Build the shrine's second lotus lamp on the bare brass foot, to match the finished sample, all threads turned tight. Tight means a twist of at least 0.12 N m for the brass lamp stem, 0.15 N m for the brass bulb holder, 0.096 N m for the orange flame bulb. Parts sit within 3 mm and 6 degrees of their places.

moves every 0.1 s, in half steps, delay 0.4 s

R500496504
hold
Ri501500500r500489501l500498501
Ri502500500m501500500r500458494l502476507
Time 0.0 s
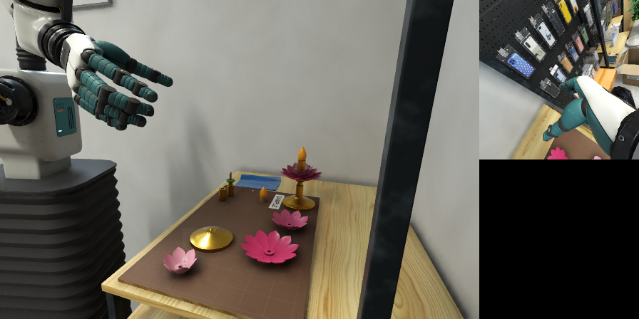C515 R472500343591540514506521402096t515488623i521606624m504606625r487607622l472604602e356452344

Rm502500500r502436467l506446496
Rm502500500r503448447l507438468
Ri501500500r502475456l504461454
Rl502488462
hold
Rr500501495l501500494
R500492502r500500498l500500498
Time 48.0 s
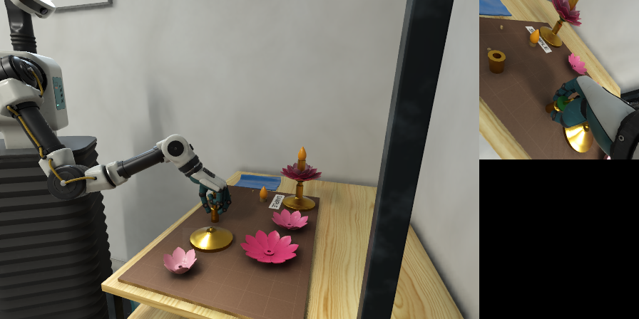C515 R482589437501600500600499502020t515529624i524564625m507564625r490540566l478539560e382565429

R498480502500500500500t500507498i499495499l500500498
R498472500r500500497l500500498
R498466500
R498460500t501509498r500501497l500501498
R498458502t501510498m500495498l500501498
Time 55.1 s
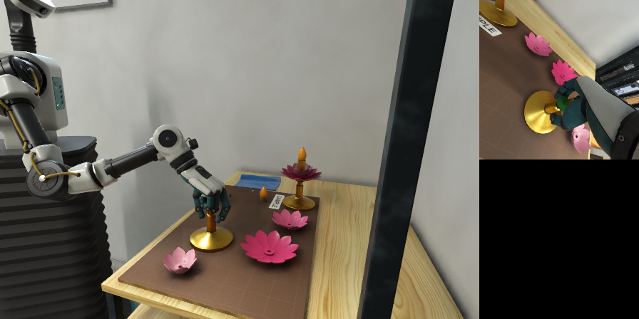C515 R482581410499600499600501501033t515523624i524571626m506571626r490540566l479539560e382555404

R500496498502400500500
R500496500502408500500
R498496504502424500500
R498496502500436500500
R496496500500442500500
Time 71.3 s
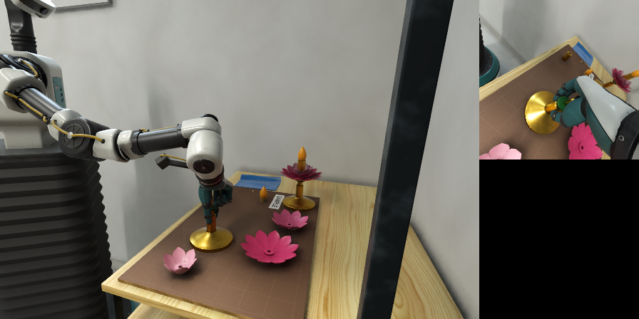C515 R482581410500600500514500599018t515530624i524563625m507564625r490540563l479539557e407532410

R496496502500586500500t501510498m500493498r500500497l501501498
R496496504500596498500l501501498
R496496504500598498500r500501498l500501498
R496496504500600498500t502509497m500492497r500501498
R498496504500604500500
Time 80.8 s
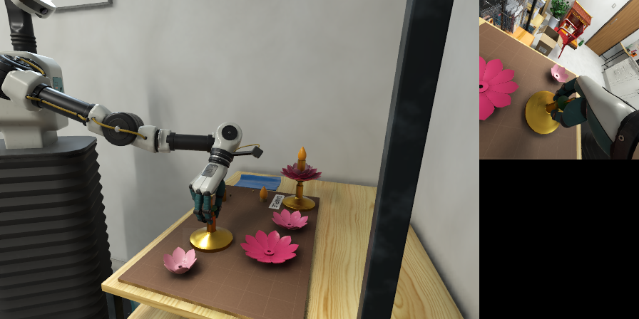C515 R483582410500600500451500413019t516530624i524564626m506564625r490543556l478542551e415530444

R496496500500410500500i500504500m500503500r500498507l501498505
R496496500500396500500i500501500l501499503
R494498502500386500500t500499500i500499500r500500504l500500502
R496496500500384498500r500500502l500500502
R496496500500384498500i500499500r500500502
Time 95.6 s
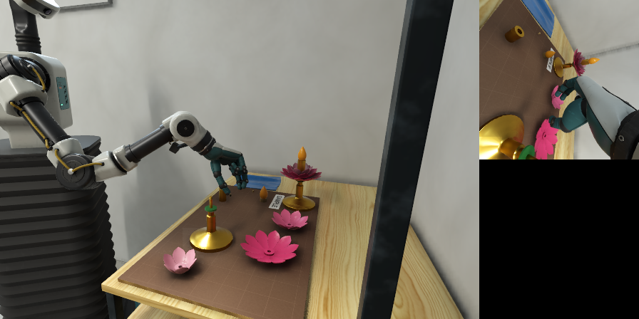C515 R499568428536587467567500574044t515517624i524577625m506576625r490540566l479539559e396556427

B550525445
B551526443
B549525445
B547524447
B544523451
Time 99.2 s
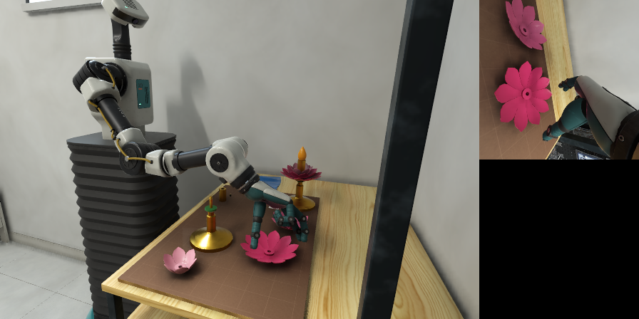C515 R524585384514587454596500529096t515488623i524606624m507606625r490540566l479539559e429551441

hold
hold
hold
hold
R498494502
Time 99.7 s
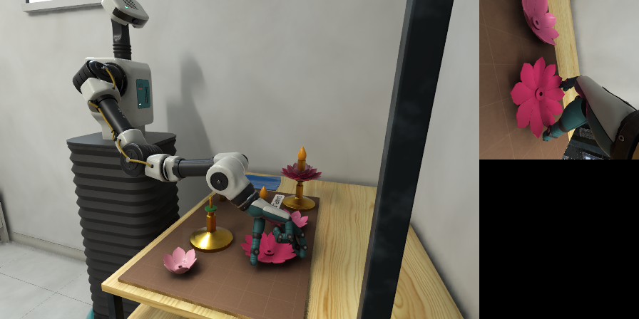C515 R524593384514587454596500529096t515488623i524606624m507606625r490540566l479539559e429551442

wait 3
Rt500511501i500484501m500488500
R498496502
Rt499515501i500486501m500488500
Rt499503500i499500500m500488500
Rt500499500i500501500m500488500
Rt500506501i500496500m499500500
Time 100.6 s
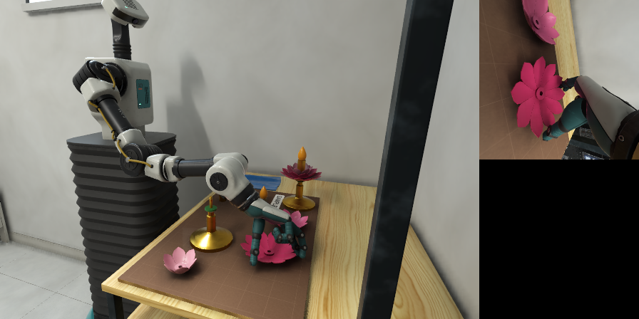C515 R524593384514587453596500529090t516493624i524597626m507600625r490540566l479539559e429551442

Rt501511501i500494500m500502500r500500498l500500499
Rt501517501i499492501m500501500r500500497l501500497
R498492502i499492501
R498486502i499491500m500496499r500500497
R498478502t501511500i499489500r500500497l500500498
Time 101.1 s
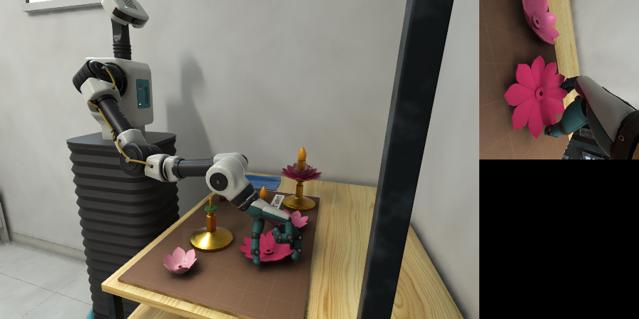C515 R524593384514587453596500529076t515499624i524591625m506590626r490540566l479539559e429551442

R498468502i499491501l500500498
R498458502t501512500r500500497l500500498
R498450502r500500497l501501498
R498458504
R498474504t501511501r500501498l500501498
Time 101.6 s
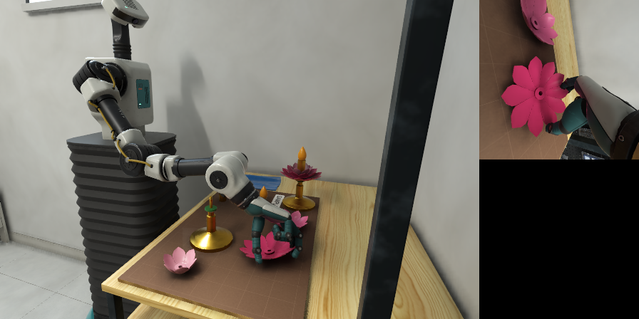C515 R523590384514587454596500529072t515502624i524591625m506586625r490540561l479539555e428551441

hold
hold
Ri499490500r499501499l500501499
R498492502
R498474502502498502500
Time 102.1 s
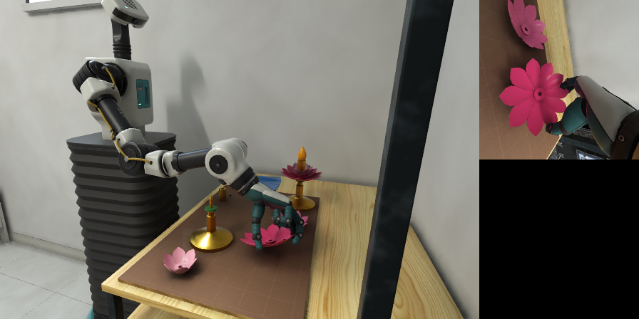C515 R523583384514587453596500529072t514502624i524592625m506586625r491541558l479541552e429551440

R494450504504492504500i500492501r500501499
R486426508506488508500
R474412513508484510500
R458410521512480512500
R445410529514476514500
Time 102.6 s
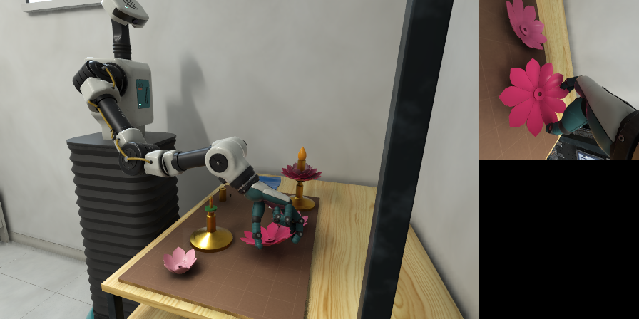C515 R523579384514588455595501531072t514501625i524591625m506586625r490542557l478542552e429549439

R429422538514474518500
R419436544512472518500
R409456548510474518500t503512500i498490500r500501499l500500499
R409472548510476518500
R419494544510482516500
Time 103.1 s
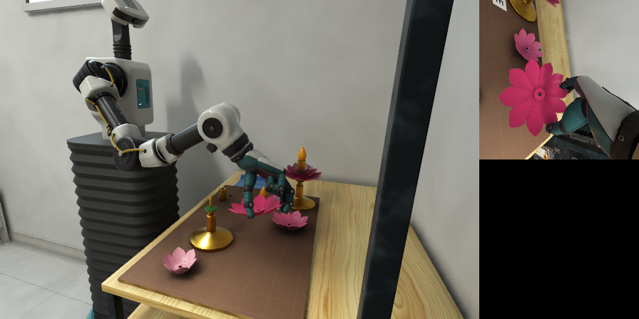C515 R515561388512592464589506545072t514502625i524592625m506586625r490542556l478542551e426545431

R435510535508486512500i499492501
R459526525506490508500
R478530512504494506500
R494522506t500511501
R498508504
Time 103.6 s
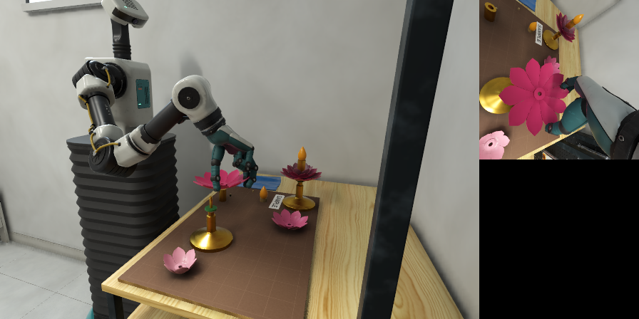C515 R494554399506596472578513562072t516502624i523591624m506586625r490543556l478542551e412546422

hold
hold
hold
R500502502500500504500
R500508500502500508500
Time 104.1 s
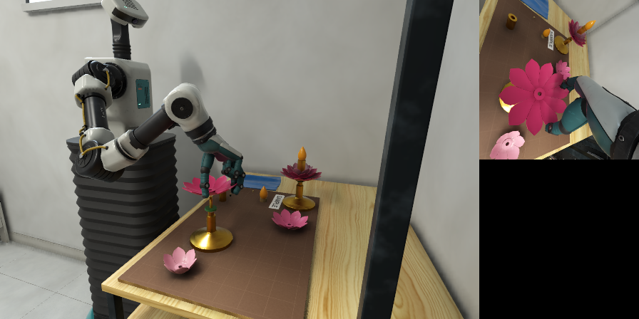C515 R490560401504597474575514565072t515502625i523592625m506586625r490543556l478542551e409548421

R502508502502500508500
R500506502500500504500
hold
R498500502
R498500502
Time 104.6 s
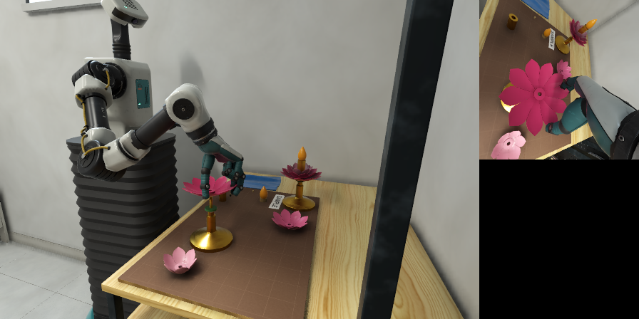C515 R490561401501597475574516565072t515502625i523592625m506586625r490543556l478542551e412548423

Rt501511500i500490501
R500502504
R500502504
hold
R498502502
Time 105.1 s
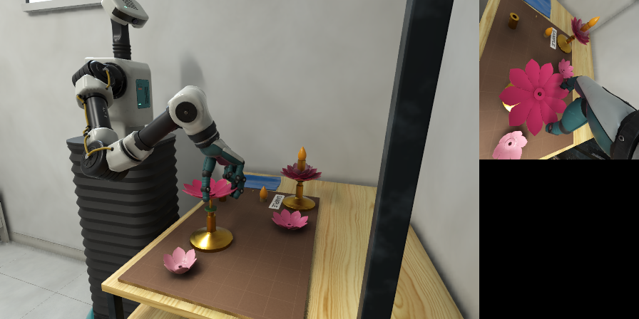C515 R490562400500597475574517565072t515502625i523592625m506586625r490543556l478542551e411548423

R498502502
R498502502
R498500502
hold
hold
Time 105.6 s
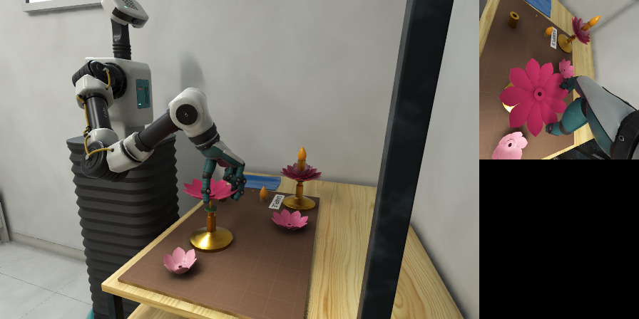C515 R491564401500597475574517565072t514501624i524591625m506586625r490543556l478542551e411549424

hold
R498490504
R498484504
R498480502
R498480502
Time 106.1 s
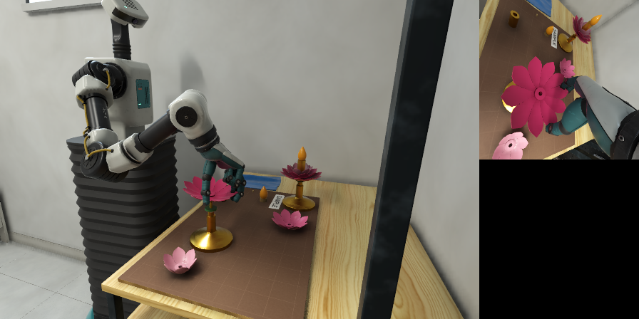C515 R491564400500597475574517565072t514501624i524591625m506586625r490543556l478542551e411549424

R500480502
R500480504
hold
hold
R498496502
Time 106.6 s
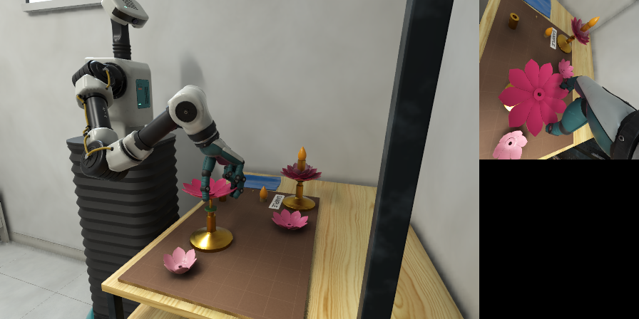C515 R490561400500597475574517565072t514501624i524591625m506586625r490543556l478542551e412548423

hold
hold
R500502502
R500508502
R500510502t502512501
R500506502
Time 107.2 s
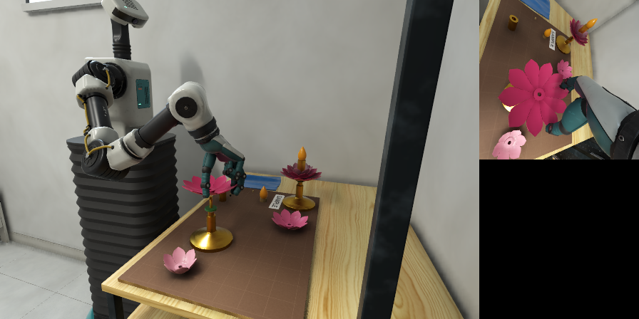C515 R491560401500597475574517565072t514501624i524591625m506586625r490543556l478542551e412547423

R500502502
R500500502
R498500502
R498500502
R498500504
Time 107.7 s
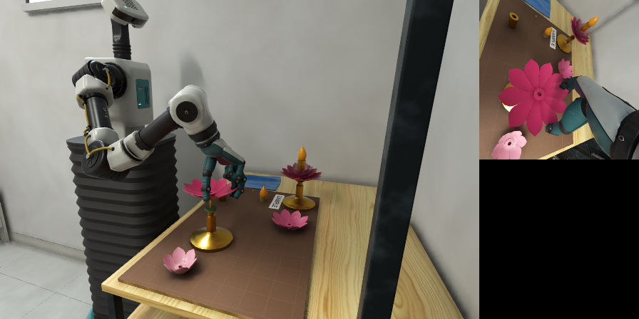C515 R491562400500597475574517565072t515501624i524591625m506586625r490543556l478542551e412548423

R500500504
R500502504
R498502502
R498502502
R498502502
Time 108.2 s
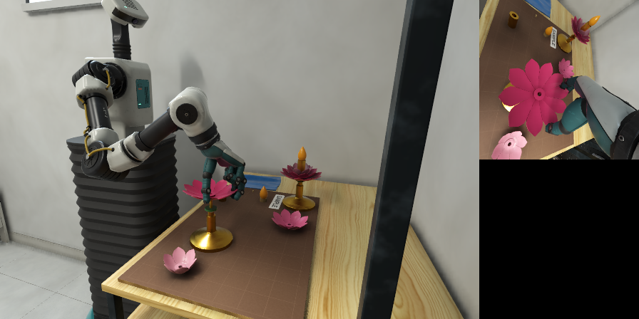C515 R491563400500597475574517565072t515501624i524591625m506586625r490543556l478542551e412548424

R498500502
hold
hold
R498490502
R498484502
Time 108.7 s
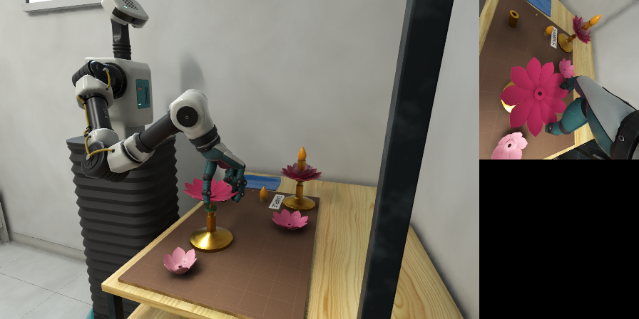C515 R491564400500597475574517565072t515501624i524591625m506586625r490543556l478542551e412549424

R498480502
R498480502
R498480502
R500480502
hold
hold
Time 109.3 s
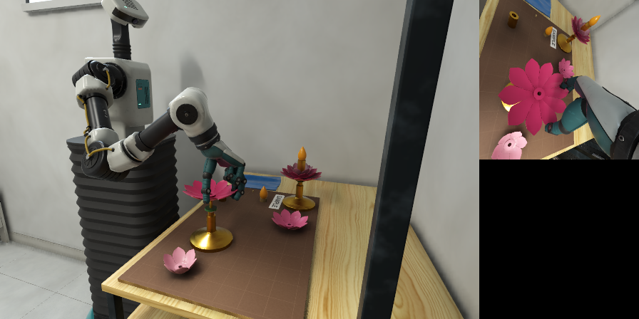C515 R491562400500597475574517565072t517501625i524592625m506586625r490543556l478542551e412548423

hold
hold
hold
hold
hold
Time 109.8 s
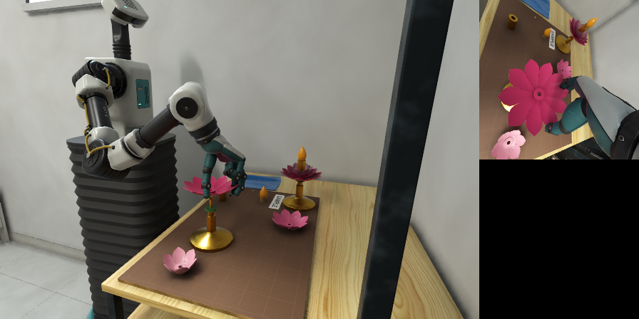C515 R491560400500597475574517565072t515502625i524592625m506586625r490543556l478542551e413547423

R498498504
hold
hold
hold
R496500502
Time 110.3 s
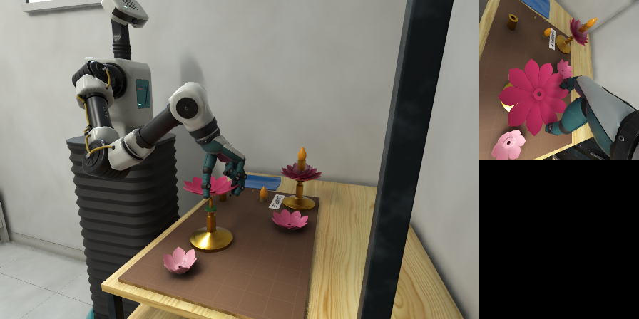C515 R491560400500597475574517565072t515502625i524592625m506586625r490543556l478542551e413547423

R494504502502500500500
R496506502
R498504502500500500500
R500502502
hold
R500500502
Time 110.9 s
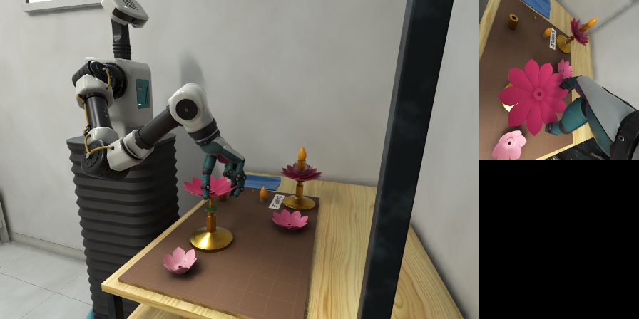C515 R490561401500597476574516565072t515502625i524592625m506586625r490543556l478542551e412548423

hold
R498500504
R498500504
R498502504
R498502502
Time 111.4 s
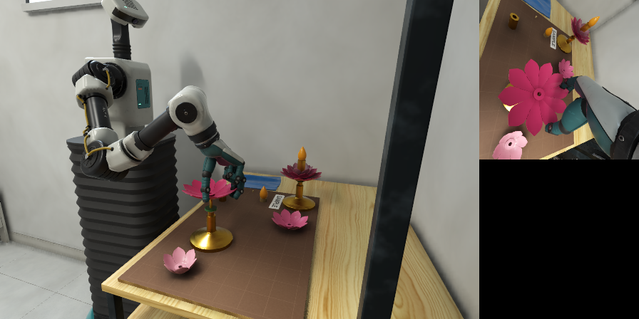C515 R491563400500597476574517565072t515502625i524592625m506586625r490543556l478542551e412548423

R498502502
R498502502
hold
hold
hold
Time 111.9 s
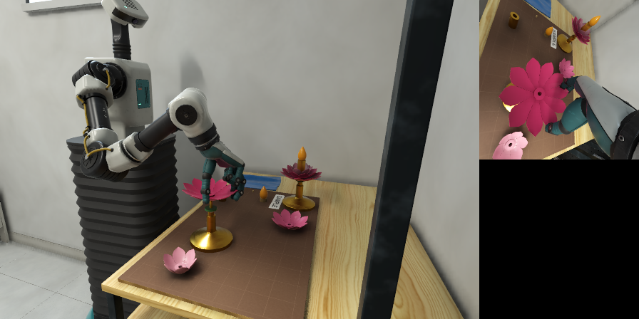C515 R491564400500597476574516565072t515502625i524592625m506586625r490543556l478542551e411548423

R498492504
R498486504
R500480502
R500480502
R500480502
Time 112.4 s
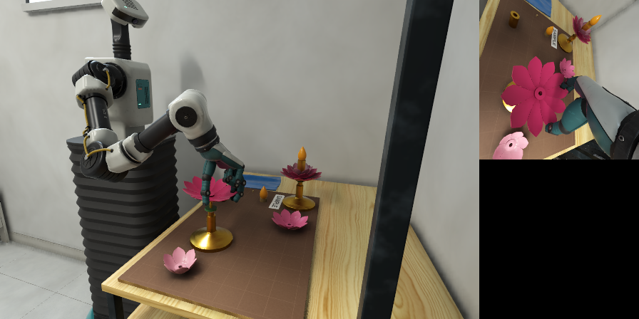C515 R490564400500597476574517565072t515501625i524592625m506586625r490543556l478542551e411549423

R498482502
R498486502
hold
hold
hold
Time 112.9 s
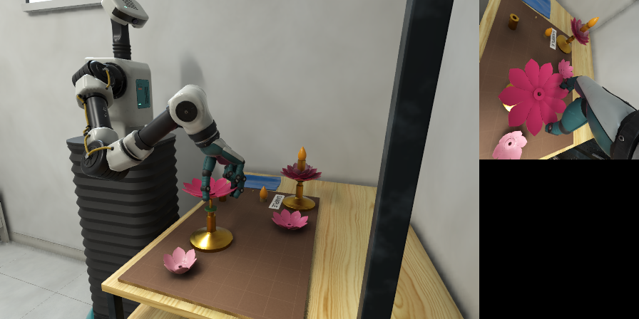C515 R491561400500597476574516565072t515501625i524592625m506586625r490543556l478542551e412547423

R498500504
R498506506500500502500
R498508506
R498506504
R498502504
R498502502
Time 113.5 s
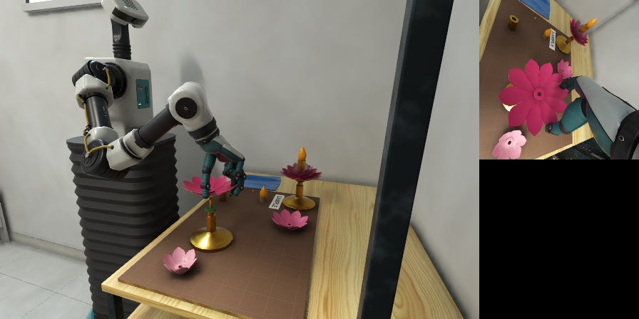C515 R491560400500597476574517565072t515501625i524592625m506586625r490543556l478542551e412547423

R500500502
R500500502
R500500504
hold
R498502502
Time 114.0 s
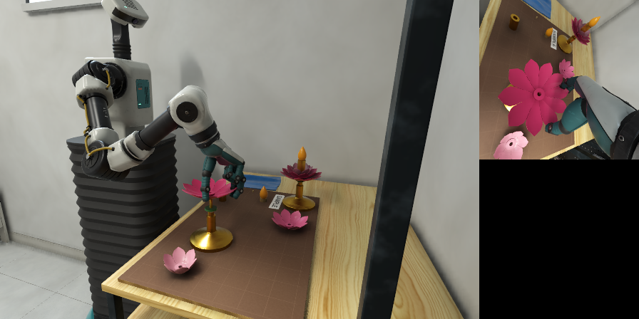C515 R490562401499597476574517565072t515501625i524592625m506586625r490543556l478542551e412548423

R498502502
R498502502
R498500502
R498500504
hold
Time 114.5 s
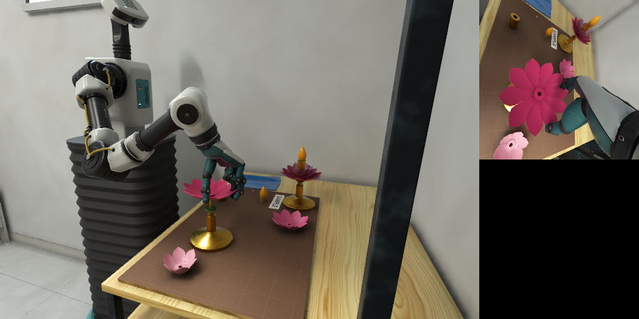C515 R491564401499597476574517565072t515501625i524592625m506586625r490543556l478542551e412548424

hold
hold
R498490502
R498484502
R500480502
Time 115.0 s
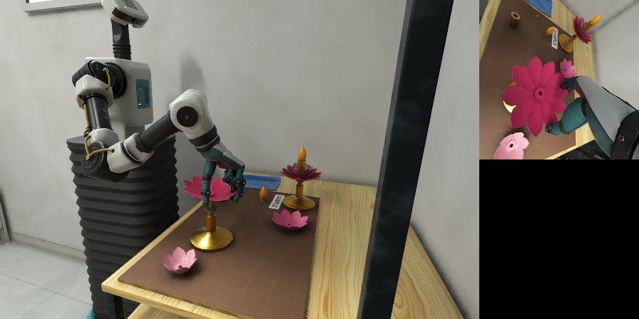C515 R490564401499597476574517565072t515501625i524591625m506586625r490543556l478542551e412549424

R500480502
R500480502
R498482502
hold
R498492504
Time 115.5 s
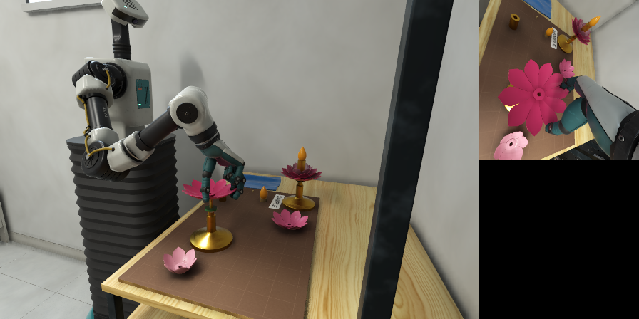C515 R491562401499597476574517565072t515501625i524592625m506586625r490543556l478542551e412548423

hold
hold
hold
R500502502
R502508502
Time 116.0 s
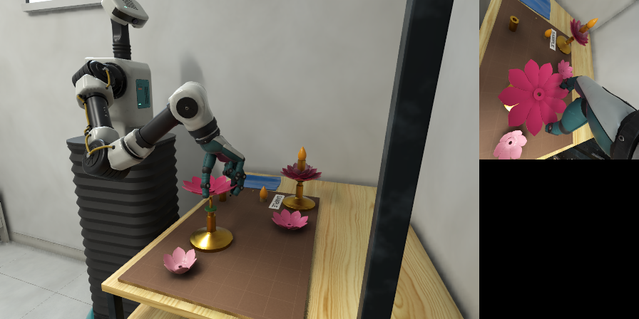C515 R490560401499597476574517565072t515501625i524592625m506586625r490543556l478542551e413547423

R502510502
R500506504
R498502504
R498500502
R500500502
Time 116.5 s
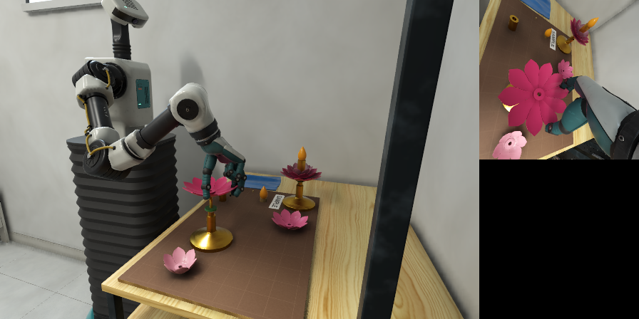C515 R491562401499597476574517565072t515501625i524592625m506586625r490543556l478542551e413548424

R500500502
R500500502
R498500502
R498502502
R498502504
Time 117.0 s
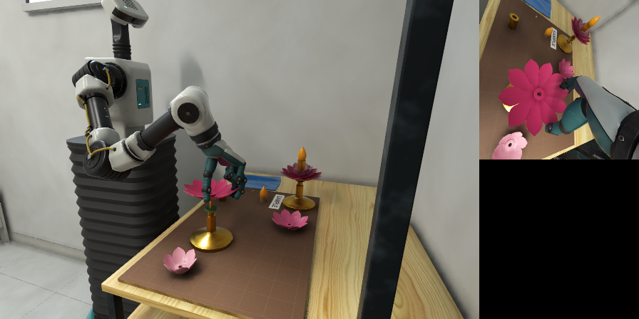C515 R491563401499597476574517565072t515501625i524592625m506586625r490543556l478542551e413548424

R498502502
R498502504
hold
hold
hold
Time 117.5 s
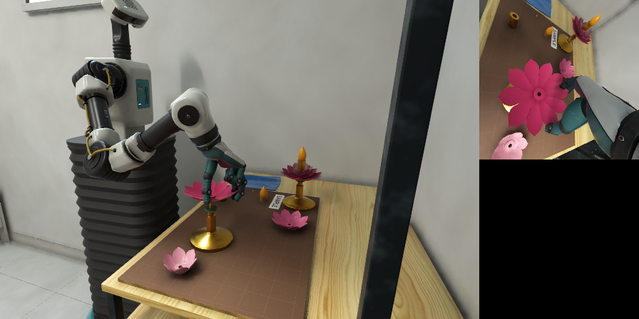C515 R491564401499597476574517565072t515501625i524592625m506586625r490543556l478542551e413549424

R500502502
R498510502
R498516502
R498518502
R500516504
R498516504
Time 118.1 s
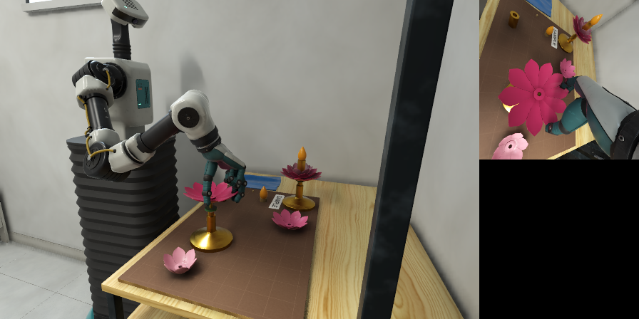C515 R491566401499597476574517565072t515501625i524592625m506586625r490543556l478542551e412549425

R498508504
R498502502
hold
hold
hold
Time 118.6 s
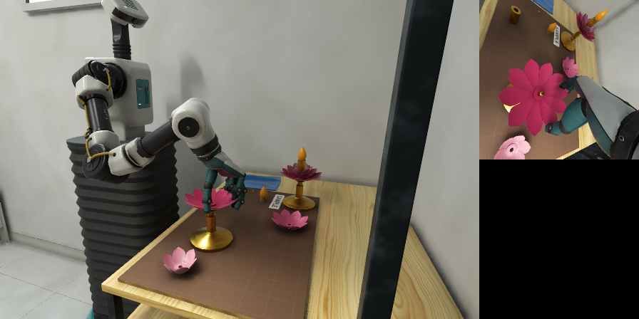C515 R491570401499597476574517565072t515501625i524592625m506586625r490543556l478542551e411551426

Rt500506500i499495500
Rt499500500i500500501
Rt500498500i500502500m500502500
Rt500496500i500504500m500505500
Rt501491500i500509500m500515501r500499502l500499501
